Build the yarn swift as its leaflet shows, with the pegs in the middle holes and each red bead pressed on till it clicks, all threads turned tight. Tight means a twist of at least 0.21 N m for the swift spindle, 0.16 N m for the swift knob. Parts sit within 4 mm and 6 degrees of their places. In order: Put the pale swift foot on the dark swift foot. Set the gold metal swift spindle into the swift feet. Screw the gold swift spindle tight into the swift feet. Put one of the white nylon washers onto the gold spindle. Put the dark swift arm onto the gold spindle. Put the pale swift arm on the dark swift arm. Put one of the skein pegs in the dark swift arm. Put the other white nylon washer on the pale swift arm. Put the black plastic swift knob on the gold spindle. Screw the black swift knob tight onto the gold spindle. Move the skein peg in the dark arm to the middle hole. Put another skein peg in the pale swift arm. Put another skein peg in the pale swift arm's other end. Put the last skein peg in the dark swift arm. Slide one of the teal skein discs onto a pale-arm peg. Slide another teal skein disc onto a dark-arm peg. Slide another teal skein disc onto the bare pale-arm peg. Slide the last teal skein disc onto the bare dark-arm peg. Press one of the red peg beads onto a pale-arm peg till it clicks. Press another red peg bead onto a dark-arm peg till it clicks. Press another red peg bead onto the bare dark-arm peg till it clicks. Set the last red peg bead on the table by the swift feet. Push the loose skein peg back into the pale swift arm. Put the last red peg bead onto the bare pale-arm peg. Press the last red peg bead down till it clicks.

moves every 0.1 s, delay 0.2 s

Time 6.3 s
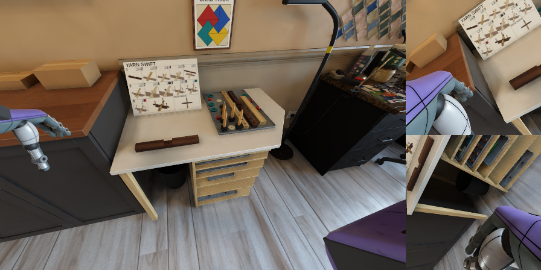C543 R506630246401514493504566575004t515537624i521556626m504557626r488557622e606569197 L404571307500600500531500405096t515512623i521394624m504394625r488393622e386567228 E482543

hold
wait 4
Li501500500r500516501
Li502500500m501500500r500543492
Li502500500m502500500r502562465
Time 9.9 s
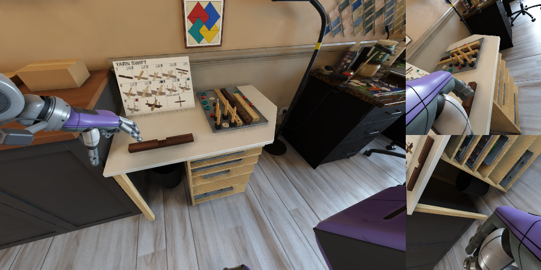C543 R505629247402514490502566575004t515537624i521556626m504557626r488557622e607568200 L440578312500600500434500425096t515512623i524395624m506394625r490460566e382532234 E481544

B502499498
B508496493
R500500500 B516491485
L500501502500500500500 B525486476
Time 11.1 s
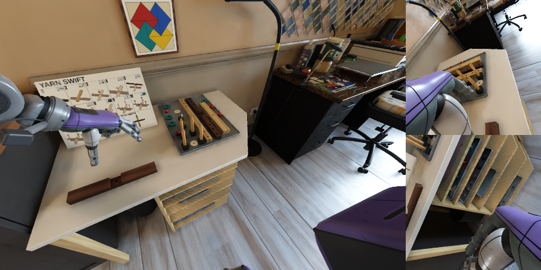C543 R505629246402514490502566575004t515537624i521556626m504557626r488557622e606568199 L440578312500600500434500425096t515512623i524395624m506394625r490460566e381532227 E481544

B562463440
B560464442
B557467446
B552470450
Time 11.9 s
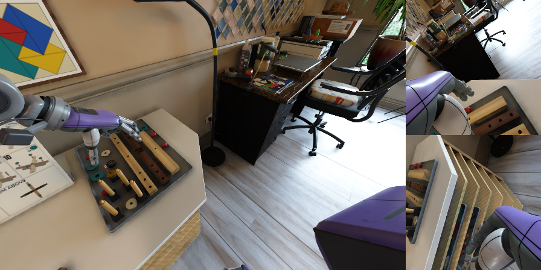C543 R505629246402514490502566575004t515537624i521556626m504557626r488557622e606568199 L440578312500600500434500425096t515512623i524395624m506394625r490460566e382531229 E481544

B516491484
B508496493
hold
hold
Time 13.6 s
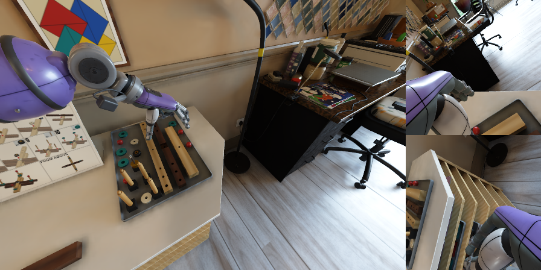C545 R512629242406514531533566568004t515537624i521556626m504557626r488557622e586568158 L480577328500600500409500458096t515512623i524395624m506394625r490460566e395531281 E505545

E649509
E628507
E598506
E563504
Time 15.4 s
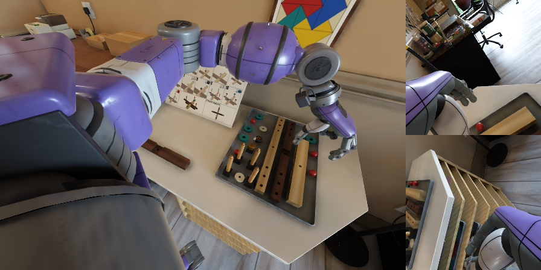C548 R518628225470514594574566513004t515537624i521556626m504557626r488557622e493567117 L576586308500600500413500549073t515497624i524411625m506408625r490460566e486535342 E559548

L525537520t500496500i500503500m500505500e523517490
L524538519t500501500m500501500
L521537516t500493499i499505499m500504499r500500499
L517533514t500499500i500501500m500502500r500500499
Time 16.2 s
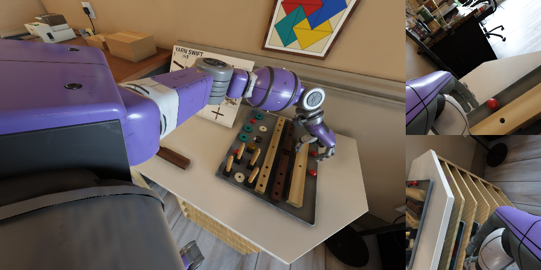C548 R517628225470514594574566513004t515537624i521556626m504557626r488557622e493566116 L594614322500600499414500550047t515484624i524423625m506422625r490460565e503551333 E559548

hold
hold
hold
L499504501
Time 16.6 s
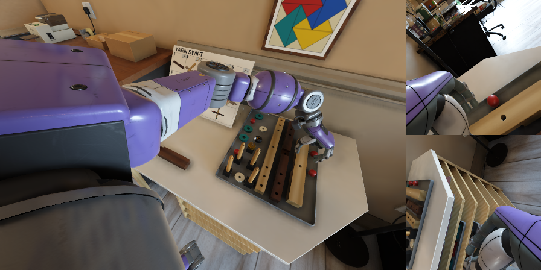C548 R518628225470514594574566513004t515537624i521556626m504557626r488557622e493567117 L595616323500600500413500550048t515485624i523422625m506421626r490460566e504552332 E559548

L499508501
L498516501
L498521500t500498500i500502500m500503499
L499520500t500495500r500500499
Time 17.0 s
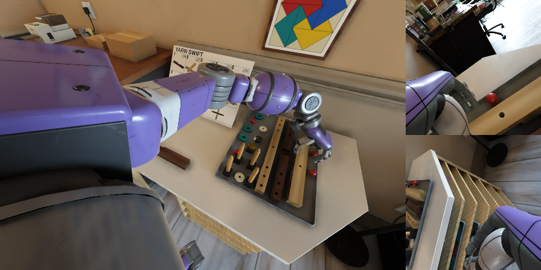C548 R518628225470514594574566513004t515537624i521556626m504557626r488557622e493567117 L595618323500600500413500550048t515485624i523422625m506421626r490460566e504552332 E559548

L500512500t500498500
L500505500t500495500i500502500m500502500
Lt501489498i500506499m500506499r500500497
Lt500501500i500501500m501500500r500500501
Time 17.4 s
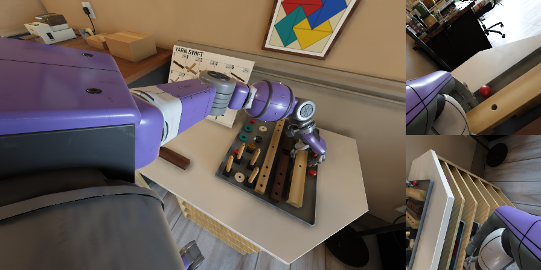C548 R518628225470514594574566513004t515537624i521556626m504557626r488557622e493566117 L594625324500600500413500550043t515482624i523423625m506424625r490460566e505556330 E559548

Li500501500m500499500r500500501
Lt500495500i500502500m500503500
Lt501479496i499509499m500510498r500500498
Lt503466490i499515497m500516495r500500497
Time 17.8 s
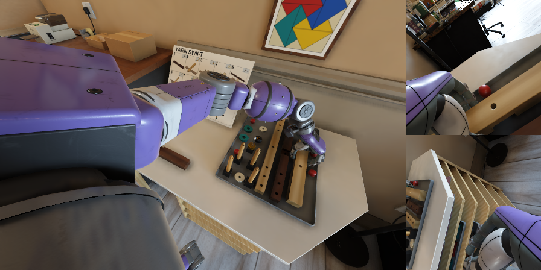C548 R518628225470514594574566513004t515537624i521556626m504557626r488557622e493567117 L594625324500600500413500550041t515481624i523426625m506425625r490460566e505557330 E559548

Lt503465488i498517496m499516494
Lt503465487i498518495m499518494r500500497
Lr500500497
hold
Lr500500497
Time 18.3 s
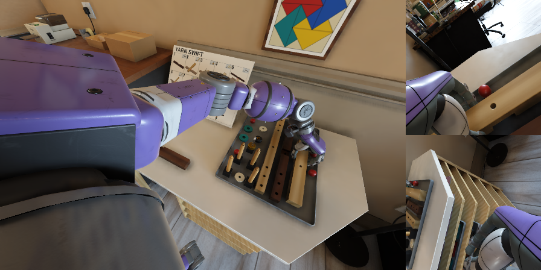C548 R518628225470514594574566513004t515537624i521556626m504557626r488557622e493567117 L594625324500600500413500550034t515476624i523428625m506427625r490460563e505557330 E559548

L501499500
L501494500
L501486500r500499498e499490504
L500473500e496483507
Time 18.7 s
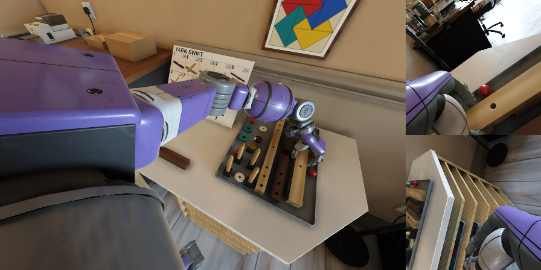C548 R518628225470514594574566513004t515537624i521556626m504557626r488557622e493567117 L594625324500600500414500550034t515476624i523428625m506427625r490460559e505557330 E559548

L500462500e495478509
L500456500r500499499e495477509
L500453500e495476508
L500451501e496476506
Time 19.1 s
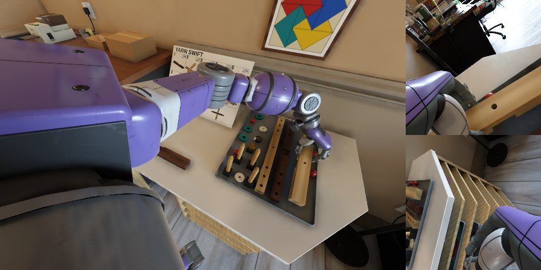C548 R518628225470514594574566513004t515537624i521556626m504557626r488557622e493567117 L595616324500600500413500550034t515476624i523428625m506427625r490459557e503551333 E559548

L499452500r500499499e497476505
L500452500
L500452500
L500452500
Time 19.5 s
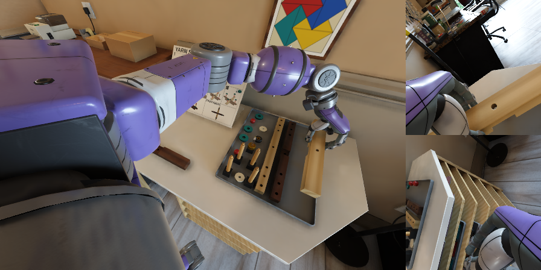C548 R518628225470514594574566513004t515537624i521556626m504557626r488557622e493567116 L594596324500600501413500550034t515476624i523428625m506427625r490458556e502541336 E559548

L500452500
L500452499e503477498
L500453499e502477497
L500455500e505477496
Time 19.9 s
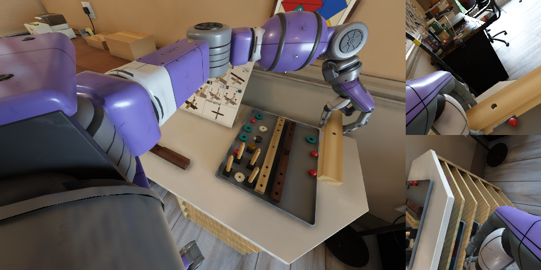C548 R517627225470514594574566513004t515537624i521556626m504557626r488557622e493566116 L594576324500600500413500550034t515476624i523428625m506427625r490457556e501532336 E559548

L500459500e504480496
L500469500
L500480500
L500489500
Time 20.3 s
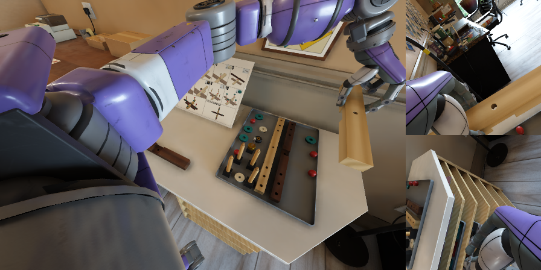C548 R518628225470514594574566513004t515537624i521556626m504557626r488557622e493567117 L594558324500600500413500550034t515476624i523428625m506427625r490457556e503524335 E559548

hold
hold
hold
hold
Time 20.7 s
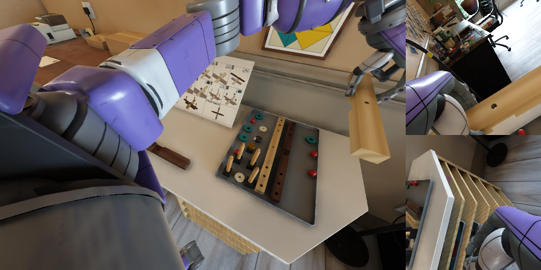C548 R518628225470514594574566513004t515537624i521556626m504557626r488557622e493567117 L594553323500600500413500550034t515476624i523428625m506427625r490457556e503521334 E559548

B500500501
B499501507
B498501517
B497502531
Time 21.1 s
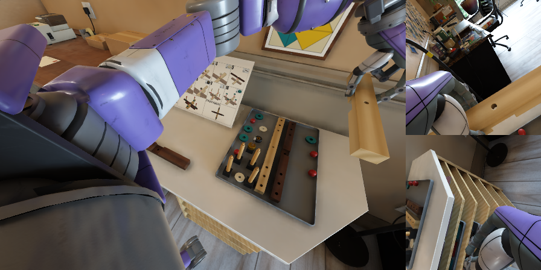C548 R518628225470514594574566513004t515537624i521556626m504557626r488557622e493567117 L594553324500600500413500550034t515476624i523428625m506427625r490457556e503521334 E559548

B496502544
B494503555
B493503564
B493503571
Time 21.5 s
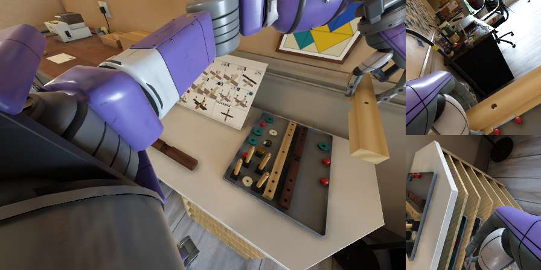C548 R517628225470514594574566513004t515537624i521556626m504557626r488557622e493567117 L594553324500600500413500550034t515476624i523428625m506427625r490457556e503521334 E559548

B493503577
B492504581
L500499500 B492504582
B492504579
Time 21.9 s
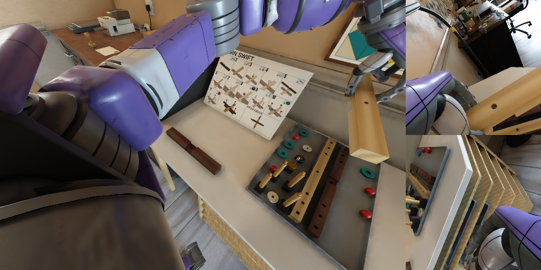C548 R518628225470514594574566513004t515537624i521556626m504557626r488557622e493567117 L594553324500600500413500550034t515476624i523428625m506427625r490457556e503521334 E559548

B492504575
B493504570
B494503563
B495502552
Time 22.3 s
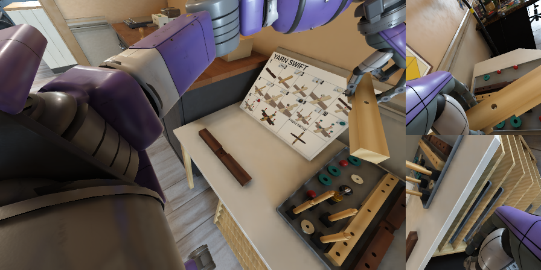C548 R517628225470514594574566513004t515537624i521556626m504557626r488557622e493567117 L594553324500600500413500550034t515476624i523428625m506427625r490457556e503521334 E559548

B496502541
B497501527
B499501514
hold
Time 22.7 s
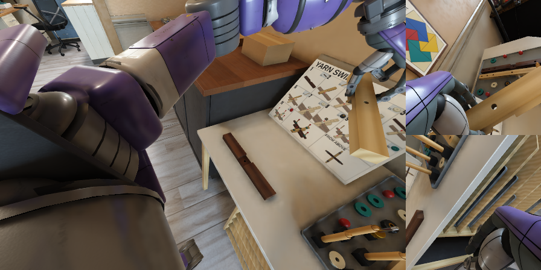C548 R518628225470514594574566513004t515537624i521556626m504557626r488557622e493567117 L594553324500600500413500550034t515476624i523428625m506427625r490457556e503521334 E559548

hold
hold
hold
L500498500
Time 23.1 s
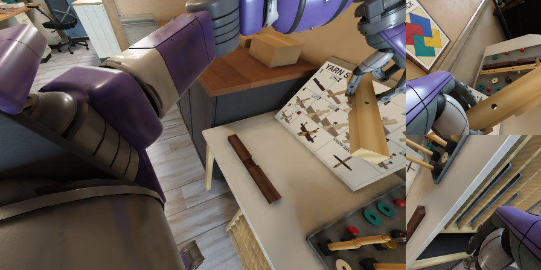C548 R517628225470514594574566513004t515537624i521556626m504557626r488557622e493567116 L594553324500600500413500550034t515476624i523428625m506427625r490457556e503521334 E559548

L500493500
L499487500
L494486500500502500500
L489492500500505500500
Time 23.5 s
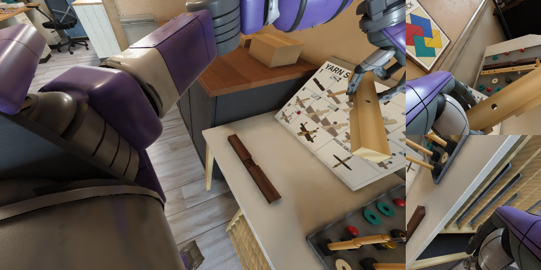C548 R518628225470514594574566513004t515537624i521556626m504557626r488557622e493567116 L594551324500600500413500550034t515476624i523428625m506427625r490457556e504521334 E559548

L482510500500509500500
L476528500499511501500
L472541501499513501500
L471545501500513501500e475522512
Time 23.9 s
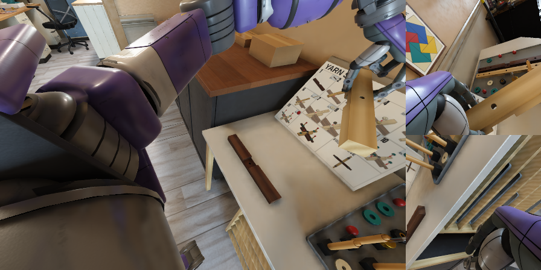C548 R518628225470514594574566513004t515537624i521556626m504557626r488557622e493567117 L589552324500600501418500558034t515476624i523428625m506427625r490457556e501521335 E559548

L471547501500513501500e475521510
L471547500500513501500e478521508
L472547500499513501500e481522505
L472549500499513501500e482521504
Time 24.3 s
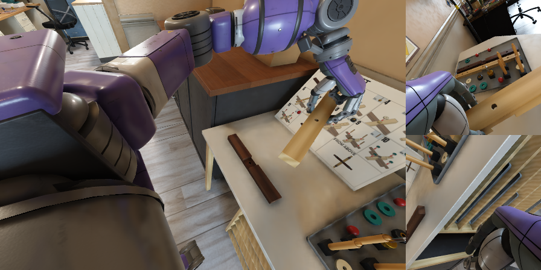C548 R517627225470514594574566513004t515537624i521556626m504557626r488557622e493566116 L577570324500600501430499572034t515476624i523428625m506427625r490457556e491530340 E559548

L473549501500513500500
L473550501500513501500
L473548501500512501500
L474548500500512501500
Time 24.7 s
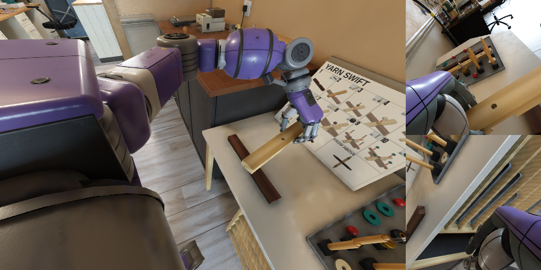C548 R518628225470514594574566513004t515537624i521556626m504557626r488557622e493567117 L565591324500600501445499584034t515476624i523428625m506427625r490457556e483539342 E559548

L476546500500511501500e491515499
L480542500500509501500e494514498
L487531500500506500500e498509499
L493520500e499507499
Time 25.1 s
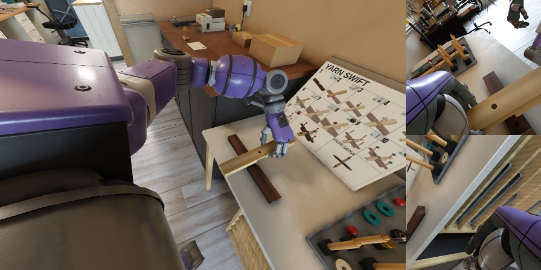C548 R518628225470514594574566513004t515537624i521556626m504557626r488557622e493567117 L555611324499600501459499591034t515476624i523428625m506427625r490457556e478547342 E559548

L497509500500501500500
L499503500
hold
L500500500
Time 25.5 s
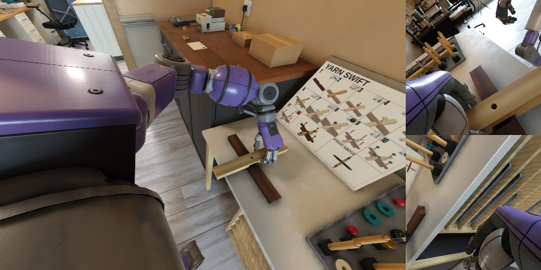C548 R518628225470514594574566513004t515537624i521556626m504557626r488557622e493567116 L552618324499600501463499593034t515476624i523428625m506427625r490457556e477551342 E559548

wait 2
L501500500500500502500
L501501500499500503500
L502504500498500504500
L502507500498501504500
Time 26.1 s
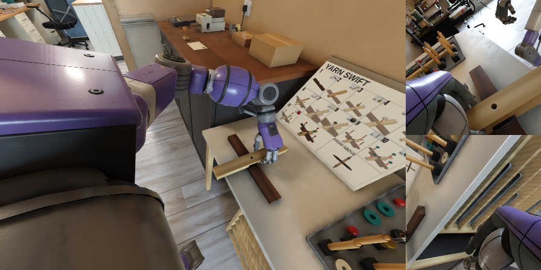C548 R518628225470514594574566513004t515537624i521556626m504557626r488557622e493567117 L552619324498600501463498593034t515476624i523428625m506427625r490457556e478551341 E559548

L502509500499501503500
L501509499499500502500
L500508500
L500506500500500500500
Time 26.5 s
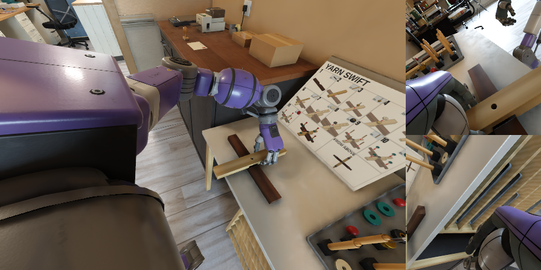C548 R518628225470514594574566513004t515537624i521556626m504557626r488557622e493567117 L553621324494600499464499593034t515476624i523428625m506427625r490457556e482552340 E559548

L500506500
L499506500
L499506500
L500504500
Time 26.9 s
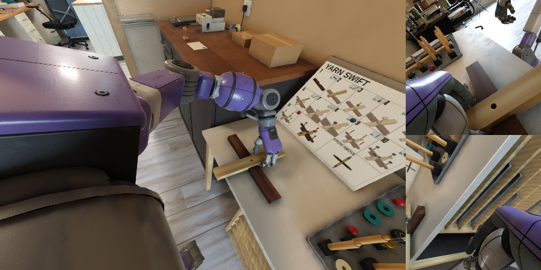C548 R518628225470514594574566513004t515537624i521556626m504557626r488557622e493567117 L553625324493600499464499593034t515476624i523428625m506427625r490457556e482554340 E559548

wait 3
L500500500t502482495i500509498m500510497
Lt499500500i500501500m500501500
Lt500501500i500499500m500499500
Lt500501500i500498500m500498500
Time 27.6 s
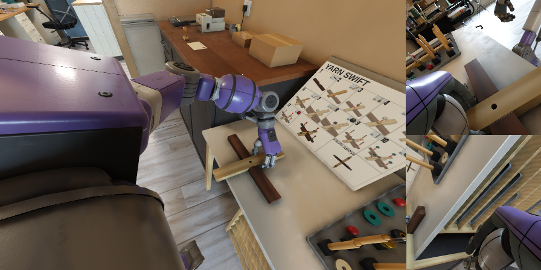C548 R518628225470514594574566513004t515537624i521556626m504557626r488557622e493567117 L553626324493600499464499593035t515477624i523427625m506427625r490457556e483555339 E559548

Lt500501500i500498500m500498500
Li500498500m500498500
L500499500t500508500i500494500m500495500r500501502
L500497500t500506500i500495500r500502506
L500492500500500499500i500498500m500498500r500502508
L499485500501500497500t500501500i500501500r500502506
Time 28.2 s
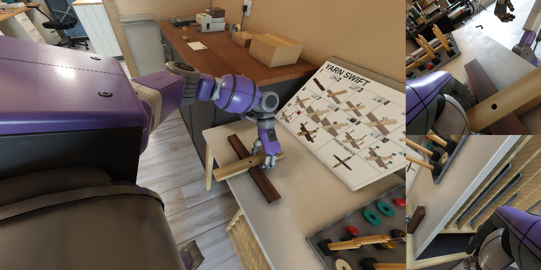C548 R518628225470514594574566513004t515537624i521556626m504557626r488557622e493567117 L553626324493600499464499593043t515481624i523423625m506423625r490457556e483555339 E559548

L499481500501500495500r500501504
L499482500501500495500r500500503
L500487500t500499500
L500494500500500499500
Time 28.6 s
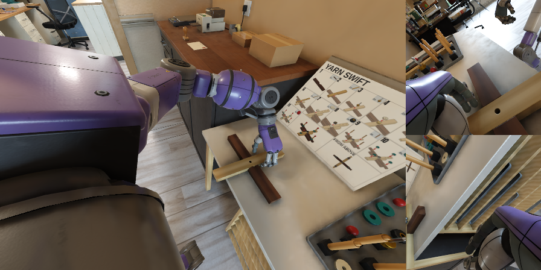C548 R518628225470514594574566513004t515537624i521556626m504557626r488557622e493567117 L553621324497600500464499593049t515485624i523421625m506421625r490460564e480553341 E559548

hold
hold
E499500
E484501
E456504
